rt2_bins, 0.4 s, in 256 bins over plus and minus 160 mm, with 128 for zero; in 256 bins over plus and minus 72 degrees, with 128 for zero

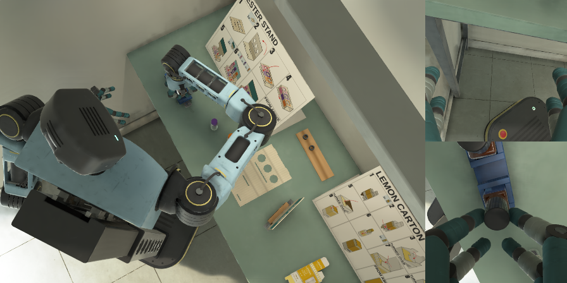R 413 0 899, -3 -2 -100, 64 -77 0, 20, tips 18 -17 132, 19 19 133, -19 14 131, -19 -14 131. L 290 211 801, 54 -54 -64, -55 -81 21, 112, tips 19 66 131, 19 -66 131, -19 -66 131, -19 66 131. Base. Camera 5 -304 2177, 22 10 -97, 43 -90 0

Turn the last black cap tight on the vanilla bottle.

0 128 128 128 128 128 127 249 128 148 114 128 97 103 128 99 106 128 157 105 128 128 128 128 128 128 0 128 128 128 128 128 128 128 128 128 128 128 128 128 128 128
